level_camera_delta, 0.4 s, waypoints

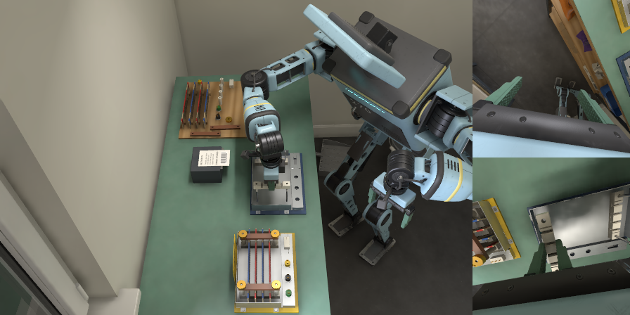R 26 1332 1015, 0 100 0, 3 0 100, 19. L 365 1244 828, 0 100 0, -65 0 76, 110. Base. Camera 1445, -5 76 65, 100 7 0

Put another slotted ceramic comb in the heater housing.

R499517502500500500481 L500500500 B500500500
